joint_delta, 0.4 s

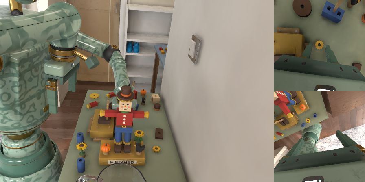R joints 139 58 -105 125 -98 118 -154, 361 -243 324, -9 0 -100, 0 -100 0, 110. L joints 81 14 -94 84 110 -128 29, 491 114 33, 0 40 -92, 100 2 1, 43. Torso joints 270. Base. Camera 604 -717 635, -7 88 -48, 99 12 8

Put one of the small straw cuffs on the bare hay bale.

L497499500498496502498500 B500500500
